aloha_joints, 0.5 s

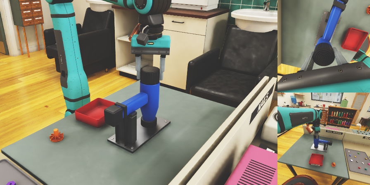R joints 16 -13 108 0 85 -133, 500 -124 182, 0 0 -100, -89 -45 0, 58. Camera 870 -783 477, -48 77 -42, 85 53 1
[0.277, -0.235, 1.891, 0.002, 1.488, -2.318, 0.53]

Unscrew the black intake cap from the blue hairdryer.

[0.276, -0.235, 1.891, -0.002, 1.487, -2.911, 0.63]
